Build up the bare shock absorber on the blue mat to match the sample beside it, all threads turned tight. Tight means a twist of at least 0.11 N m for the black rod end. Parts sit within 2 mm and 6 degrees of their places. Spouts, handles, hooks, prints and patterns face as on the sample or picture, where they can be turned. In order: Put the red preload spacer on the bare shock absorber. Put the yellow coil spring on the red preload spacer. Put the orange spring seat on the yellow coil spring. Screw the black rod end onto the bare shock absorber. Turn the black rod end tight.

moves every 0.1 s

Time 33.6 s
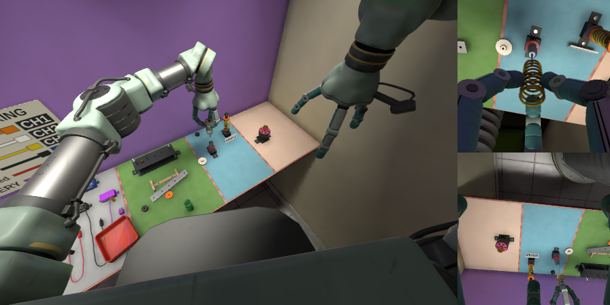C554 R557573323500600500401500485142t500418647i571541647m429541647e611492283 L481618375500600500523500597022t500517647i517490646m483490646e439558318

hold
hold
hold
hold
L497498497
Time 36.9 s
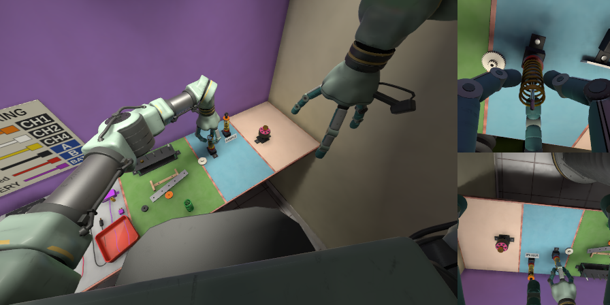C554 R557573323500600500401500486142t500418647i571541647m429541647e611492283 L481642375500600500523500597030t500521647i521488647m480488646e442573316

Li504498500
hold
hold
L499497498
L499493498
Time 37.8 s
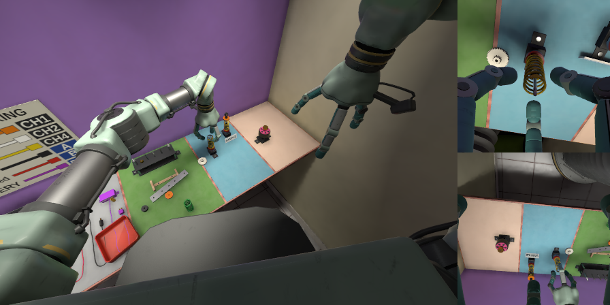C554 R557573323500600500401500486142t500418647i571541647m429541647e611492282 L480635374500600500523500597042t500529647i525486647m475485646e438570316

L474468460
L466483449
L463496444
L462506442e441516476
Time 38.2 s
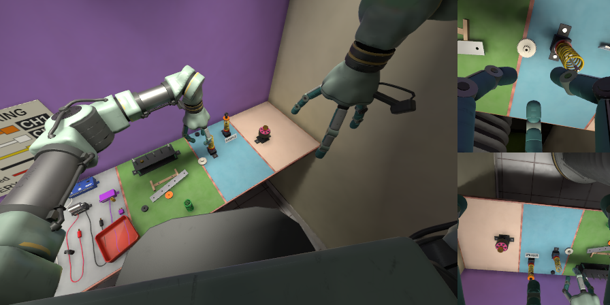C554 R557573323500600500401500486142t500418647i571541647m429541647e611492283 L471628361500600501523499597042t500529647i525486647m475486646e418567313

L463511442
L463513442
L463514443
L462515442
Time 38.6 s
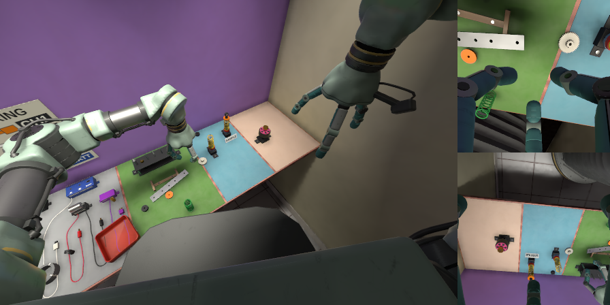C554 R558573323500600500401500486142t500418647i571541647m429541647e611492283 L459632343500600501523499597042t500529647i525486647m475486646e401573303

L463515443
L463517444
L464520445
L467527449
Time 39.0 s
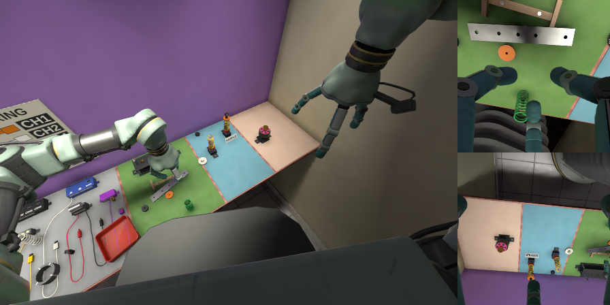C554 R558573323500600500401500486142t500418647i571541647m429541647e612492283 L448638325500600500523500597042t500529647i525486647m475486646e386577291

L471533454
L477540464
L484543474
L491537485
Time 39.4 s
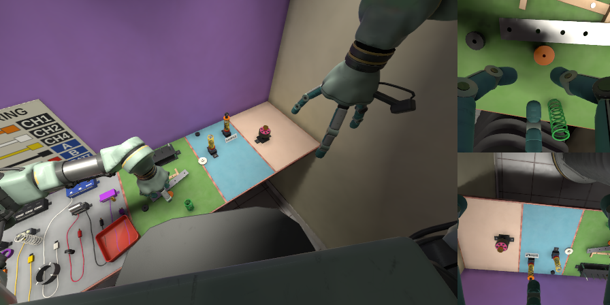C554 R558573323500600500401500486142t500418647i571541647m429541647e612492283 L440650313500600500523500597042t500529647i525486647m475486646e378583280

L496528493
L498516497
hold
hold
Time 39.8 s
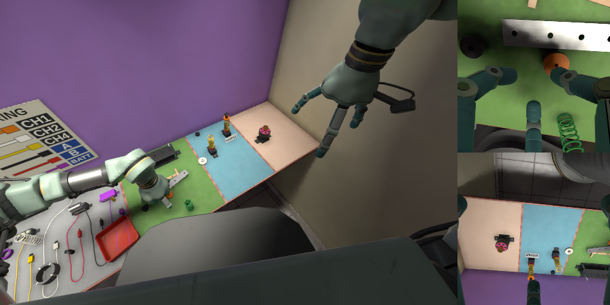C554 R558573323500600500401500486142t500418647i571541647m429541647e612492283 L439657311500600500523500597042t500529647i525486647m475486646e378587277

hold
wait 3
L501499500
hold
hold
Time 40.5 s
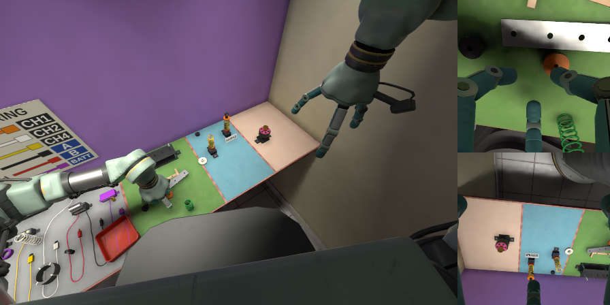C554 R558573323500600500401500486142t500418647i571541647m429541647e612492283 L439657311500600500523500597042t500529647i525486647m475486646e378587277

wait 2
L501501499
L501503500
L500506500
L500506500
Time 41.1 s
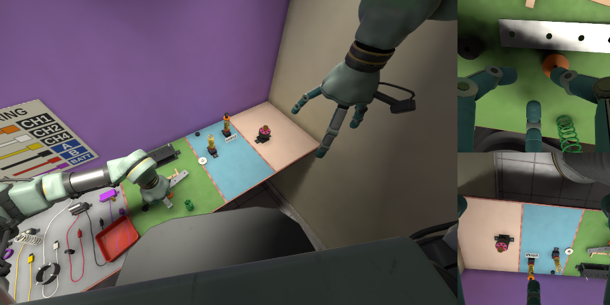C554 R558573323500600500401500486142t500418647i571541647m429541647e612492283 L439658312500600500523500597042t500529647i525486647m475486646e379587277

L500505499
hold
L500500499
hold
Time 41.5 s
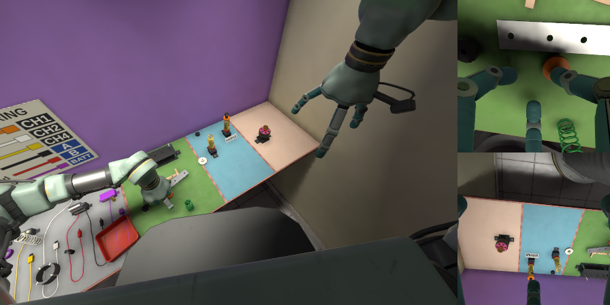C554 R558573323500600500401500486142t500418647i571541647m429541647e612492283 L439660312500600500523500597042t500529647i525486647m475486646e379588277

hold
L500499499
L500501499
L500502499
L500503499
L500504499
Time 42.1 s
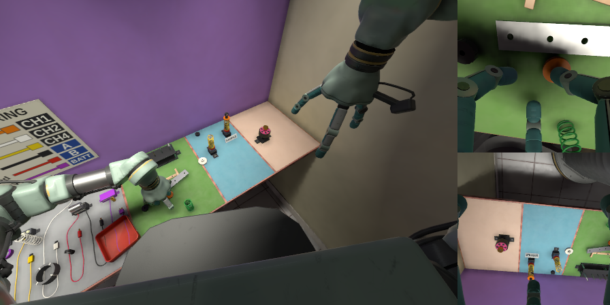C554 R558573323500600500401500486142t500418647i571541647m429541647e612492283 L439661312500600500523500597042t500529647i525486647m475486646e379589277

L500504499
L500499499
hold
Lt500502501
hold
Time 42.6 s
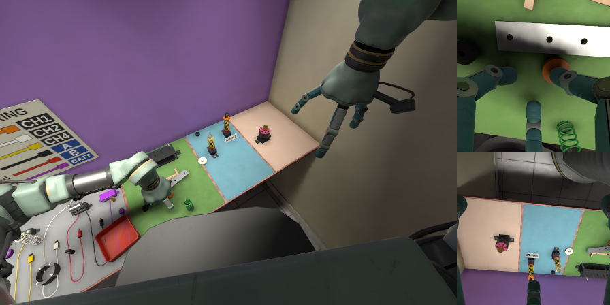C554 R558573323500600500401500486142t500418647i571541647m429541647e611492283 L439661312500600500523500597041t500528646i525486647m475486646e379589277

hold
hold
L502500496
L504500493
L507500489
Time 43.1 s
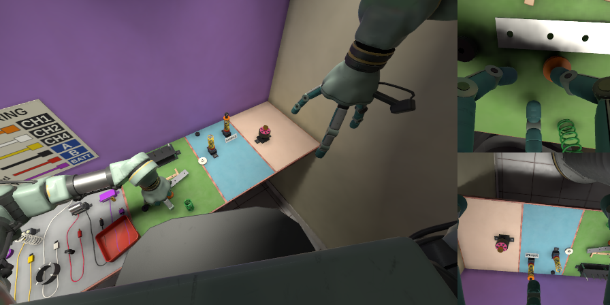C554 R558573323500600500401500486142t500418647i571541647m429541647e611492283 L440661311500600500523500597042t500529647i525486647m475486646e379589277

L508500487t500501500
L509500487
L508499488
L506495492
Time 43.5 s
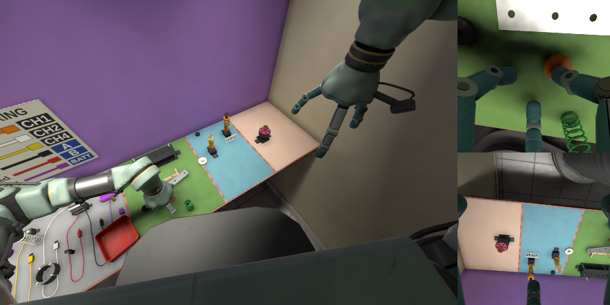C554 R558573323500600500401500486142t500418647i571541647m429541647e611492283 L442661307500600500523500597042t500530647i525486647m475486646e380590277

L503491498
L503489509
L503489519t500499500
L504493522
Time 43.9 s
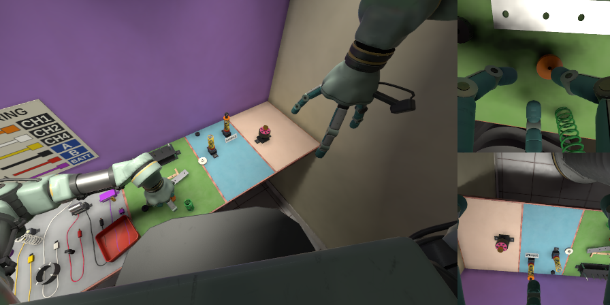C554 R558573323500600500401500486142t500418647i571541647m429541647e612492283 L443658310500600500523500597042t500529647i525486647m475486646e381589279

L503495520
L502498513
hold
hold
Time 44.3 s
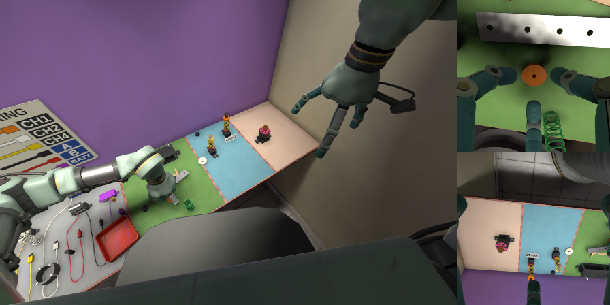C554 R558573323500600500401500486142t500418647i571541647m429541647e611492283 L444657315500600500523500597042t500529647i525486647m475486646e383588281

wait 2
L500502499t500498500i498501500m502501500
L499505500t500495499i493504498m506504498
L499510500t500499500i498501500m501501500
L499513500t500495498i493504498m506504498
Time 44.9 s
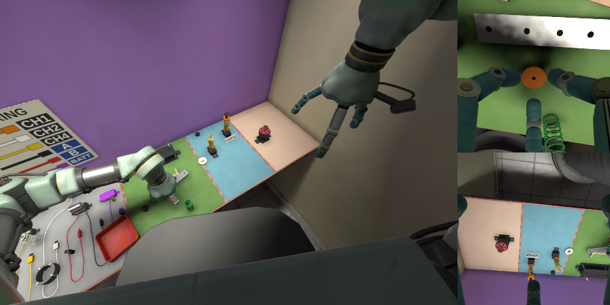C554 R558573323500600500401500486142t500418647i571541647m429541647e611492283 L444659315500600500523500597034t500526646i521488646m478488645e383589281

L500513499t500501500i502499501m499499501
L500510499t500501501
hold
hold
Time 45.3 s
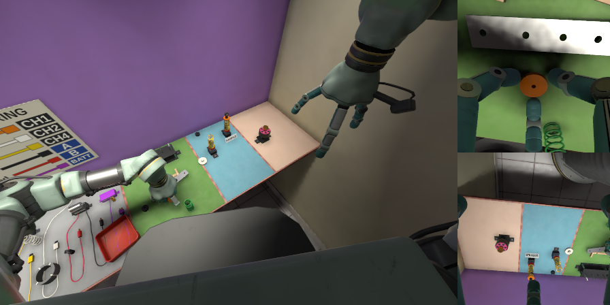C554 R558573323500600500401500486142t500418647i571541647m429541647e612492283 L444663315500600500523500597036t500526647i522487646m478487646e384591281

hold
hold
Lt500494500i496503500m504502500
hold
Lt500494500i496503500m504502500
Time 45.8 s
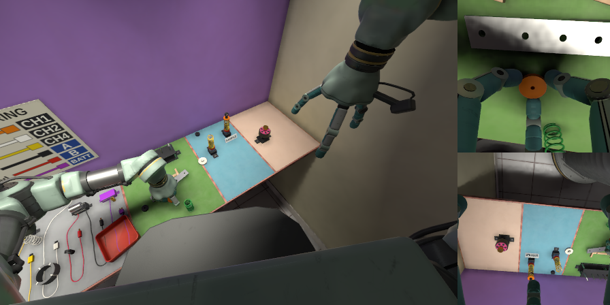C554 R558573323500600500401500486142t500418647i571541647m429541647e612492283 L444663315500600500523500597029t500522647i520489647m481488646e384591281

Lt500494500i495502500m504502500
Lt500499500i498501500m500501500
Lt500496498i494503497m505503498
Lt500493496i491505495m509505495
Lm509505496
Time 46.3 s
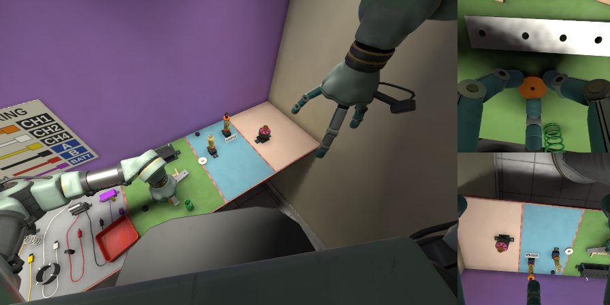C554 R558573323500600500401500486142t500418647i571541647m429541647e611492283 L444663315500600500523500597025t500520647i518490646m481489646e384591281

hold
hold
L500493499
L500486499t500494498
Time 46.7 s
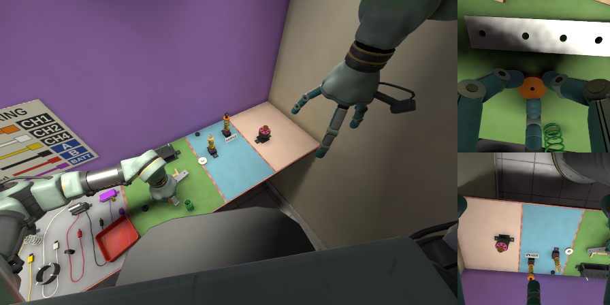C554 R558573323500600500401500486142t500418647i571541647m429541647e611492283 L444663315500600500523500597025t500519646i518490646m482489646e384591281

L501471502500501500500
L503459505500502500500
L509449514500503500500
L515446523500504500500
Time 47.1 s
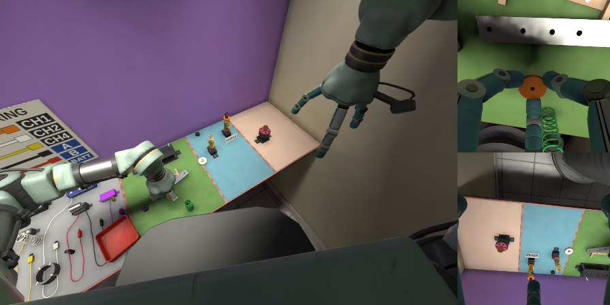C554 R558573323500600500401500486142t500418647i571541647m429541647e612492283 L444652317500600500525500597025t500520647i518490646m482489646e383585284

L522451534500504500500
L527459542500504500500
L531469549500504500500
L534477553500504500500
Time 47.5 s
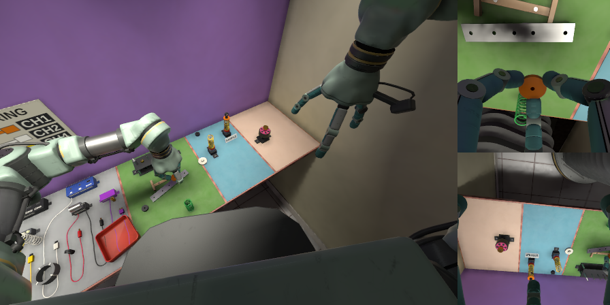C554 R558573323500600500401500486142t500418647i571541647m429541647e611492283 L452639329500600500529500596025t500520647i518490646m482489646e390577295

L535482555500504500500
L535485555500504500500
L535485555
L534486556501503500500
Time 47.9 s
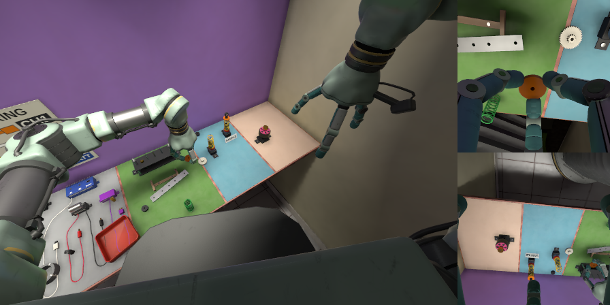C554 R558573323500600500401500486142t500418647i571541647m429541647e611492283 L463634347500600499533501594025t500520647i518490646m482489646e406572306

L535486556501503500500
L534487555501503500500
L533489552501503500500
L529492548501503500500
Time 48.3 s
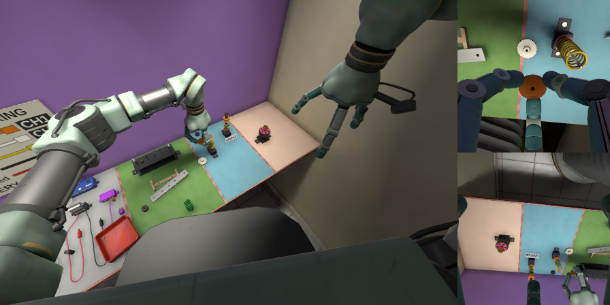C554 R558573323500600500401500486142t500418647i571541647m429541647e611492283 L474630365500600499536501593025t500520647i518490646m482489646e425566315

L522497536501503500500
L514501524501503500500
L506502511
hold
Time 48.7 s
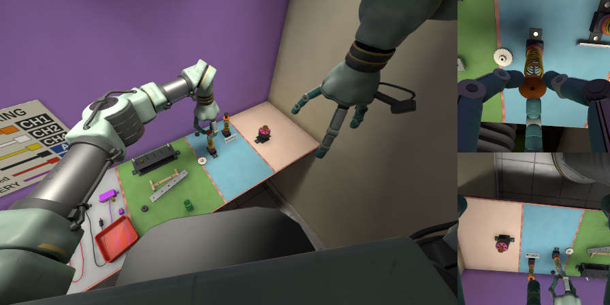C554 R557573323500600500401500486142t500418647i571541647m429541647e611492282 L480630375500600499539501592025t500520647i518490646m482489646e439564317

L499500500
hold
hold
hold
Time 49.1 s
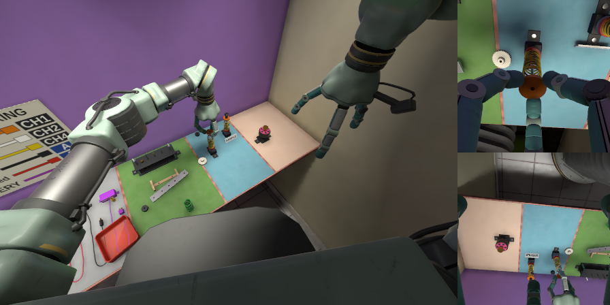C554 R557573323500600500401500485142t500418647i571541647m429541647e611492283 L481630375500600500540500592025t500520647i518490646m482489646e440565317

hold
hold
L498498497
Li493504497m509504496
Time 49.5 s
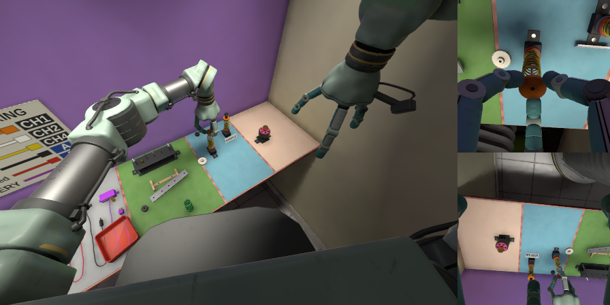C554 R557573323500600500401500486142t500418647i571541647m429541647e611492282 L481630375500600500539500592025t500520647i518490646m482489646e440565317

hold
hold
hold
L499499498
L499500497
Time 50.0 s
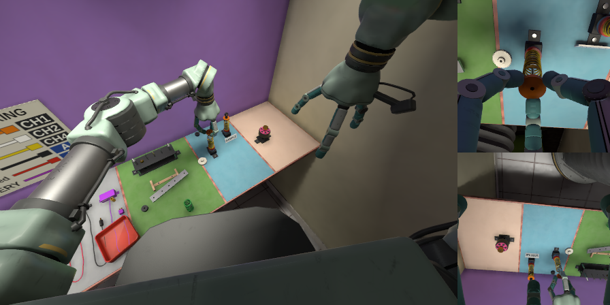C554 R557573323500600500401500486142t500418647i571541647m429541647e611492283 L481630375500600500539500592025t500519647i518490646m482489646e440565317

L499501497500497500500
L499503497500493500500
L499504498500488500500
L499505498500485500500
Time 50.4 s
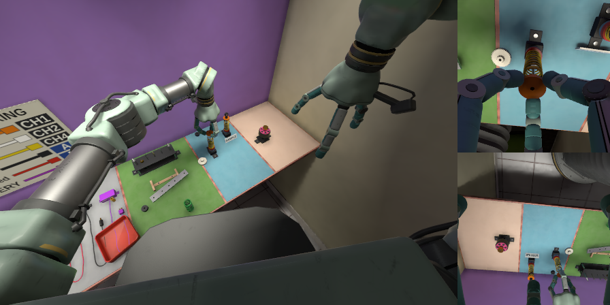C554 R557573323500600500401500486142t500418647i571541647m429541647e611492283 L481631375500600500532501595025t500519647i518490646m482489646e440566317

L499505498501484500500
L499506498501483500500
L499506498500483500500
L499506498500483500500
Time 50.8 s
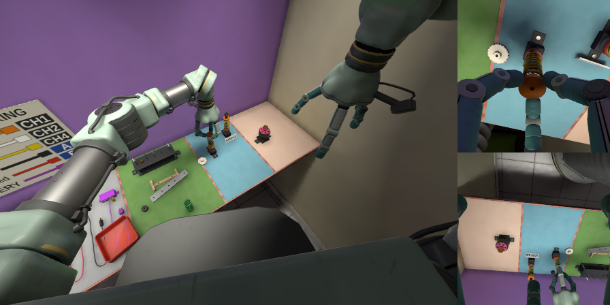C554 R557573323500600500401500486142t500418647i571541647m429541647e611492283 L480634375500600500514500599025t500519647i518490646m482489646e440567317

L499505498500483500500
L499505498500483500500e505509497
L499505498500484500500e506510497
L499506498500486500500
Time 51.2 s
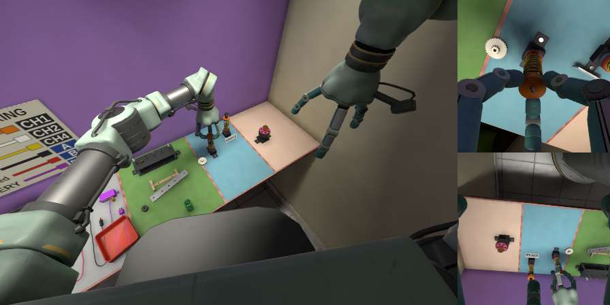C554 R557573323500600500401500486142t500418647i571541647m429541647e611492283 L480636375500600500496500600025t500519647i518490646m482489646e441570316

L499503498500489500500
L499501498
Lt500494497i491503497m507505497
hold
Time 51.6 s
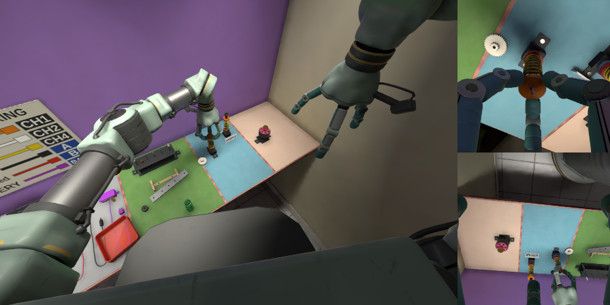C554 R557573323500600500401500486142t500418647i571541647m429541647e611492283 L480637375500600500488500599025t500519646i518490646m482489646e441571316

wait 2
Lt500495498i493503497m507504497
Lt500498499i497501499m503502499
Lt500501500i501500500m499500500
Lt500502500i501499500m499499500
Lt500503500i502498500m498499500
Lt500503500i503498500m497498500
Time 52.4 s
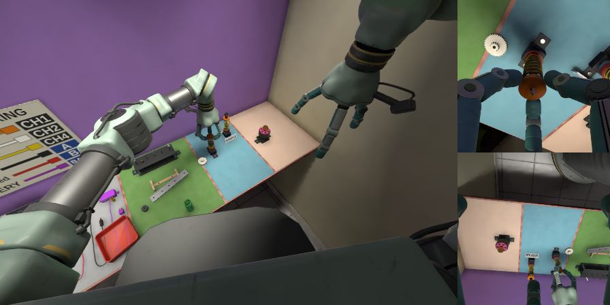C554 R557573323500600500401500486142t500418647i571541647m429541647e611492283 L480637375500600499488500599029t500522646i520489647m480488646e441571316

hold
Lt500502500m499500500
Lt500502500
L498493498m499500500
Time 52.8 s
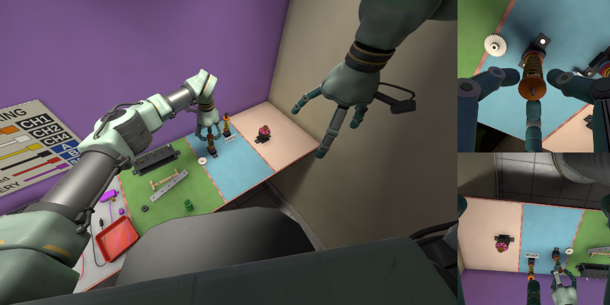C554 R557573323500600500401500486142t500418647i571541647m429541647e611492283 L480637375500600499488500599035t500525646i522487647m478487646e441571316

L498487498
L492477492501502499500
L484468484500505499500
L469468470500507500500
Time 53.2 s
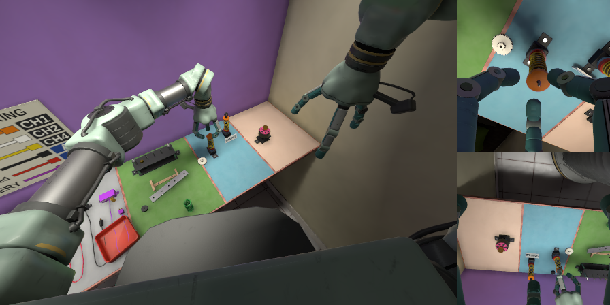C554 R557573323500600500401500486142t500418647i571541647m429541647e611492282 L478630372500600500491500600036t500526646i522487647m477487646e436569316

L455476456500508500500
L443489445500508500500
L437499439500507500500
L435505436499507500500
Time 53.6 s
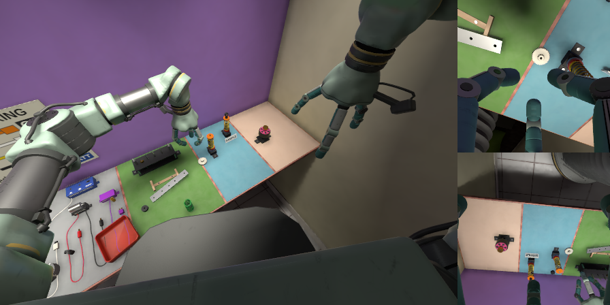C554 R557573323500600500401500486142t500418647i571541647m429541647e611492283 L461626357500600501499499600036t500526646i522487647m477487646e412567310

L435508436499507500500
L436509436499508500500e429508450
L435510436499508500500e434508445
L435509436499508500500
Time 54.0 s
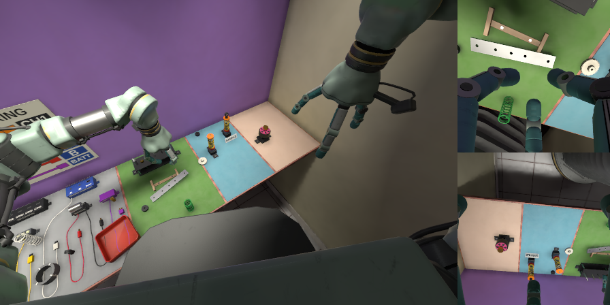C554 R558573323500600500401500486142t500418647i571541647m429541647e612492283 L441630337500600501508499600036t500526646i522487647m477487646e388569295

L435509436499508500500
L436509437499507500500
L436509437499507500500
L436509437499507500500
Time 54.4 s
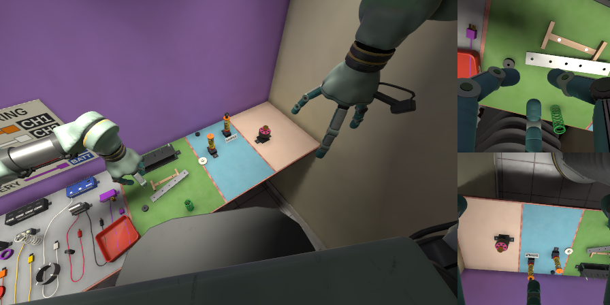C554 R558573323500600500401500486142t500418647i571541647m429541647e612492283 L420633317500600500516500599036t500526646i522487647m477487646e370569273

L436509438499508500500
L436509438500508500500
L437509437500508500500
L437508437500508500500
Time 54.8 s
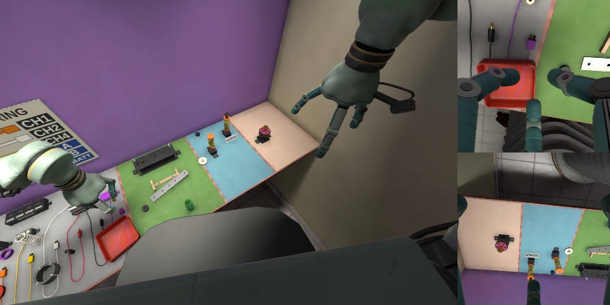C554 R558573323500600500401500486142t500418647i571541647m429541647e612492283 L400636298500600500524500597036t500526646i522487647m477487646e358564247

L436508437500507500500
L437511438500507500500
L437515439500507501500
L445522446500507501500
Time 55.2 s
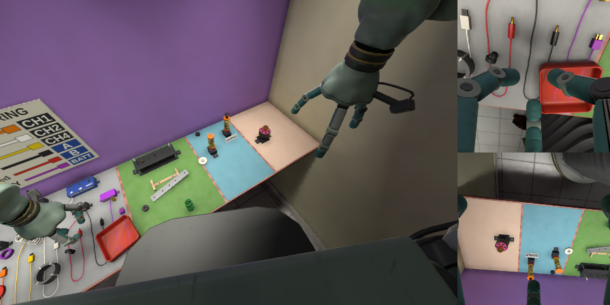C554 R558573324500600500401500486142t500418647i571541647m429541647e612492284 L379640279500600500532500595036t500526646i522487647m477487646e355554221

L455529455500508501500
L470532469500507500500
L483529482500505500500
L493520492500503500500
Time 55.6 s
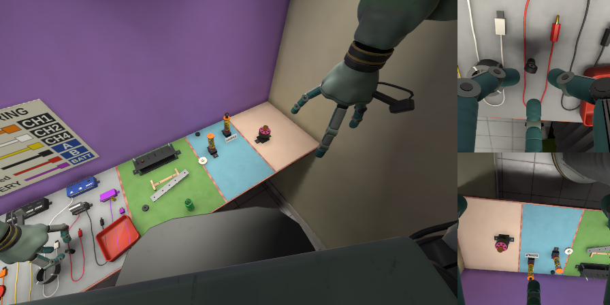C554 R558573324500600500401500486142t500418647i571541647m429541647e612492284 L369650269500600500539500592036t500526646i522487647m477487646e356549214

hold
hold
hold
hold
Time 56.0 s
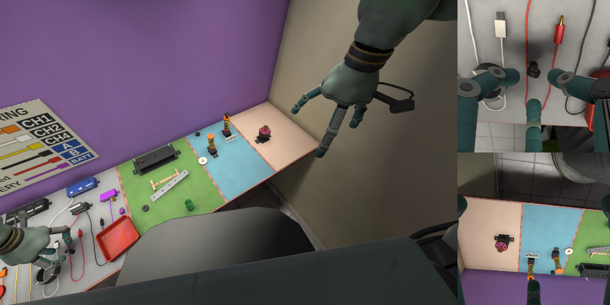C554 R558573324500600500401500486142t500418647i571541647m429541647e612492284 L369652269500600500540500592036t500526646i522487647m477487646e356550214

hold
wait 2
L502499501
hold
L502498501
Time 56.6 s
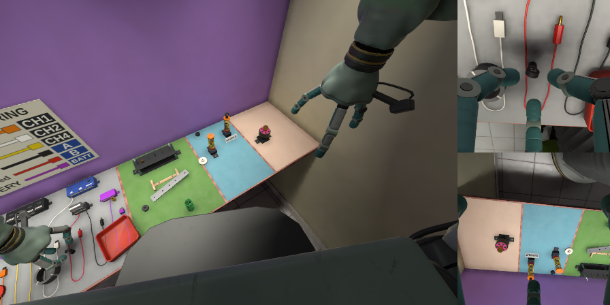C554 R558573324500600500401500486142t500418647i571541647m429541647e612492284 L369652269500600500540500592036t500526646i522487647m477487646e356550214

hold
hold
hold
L501501499500503500500t500496500i496502500m503502500
L500503499500507500500i496503500
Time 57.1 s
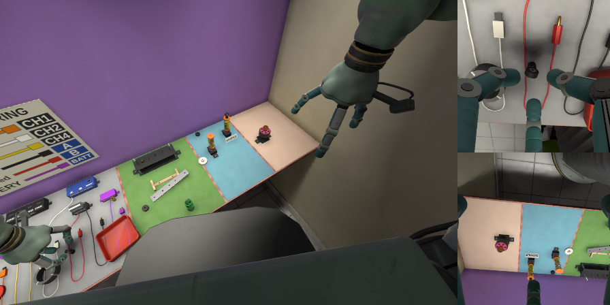C554 R558573324500600500401500486142t500418647i571541647m429541647e612492284 L369652269500600500541500591032t500524646i521488647m479488646e356550215

L500508499500512500500t500496500i496503500m503502500
L499512499500515500500t500497500m504502500
L500519499500513500500t500497499i496502498m504502499
L500524499t500499500i499500500m502501500
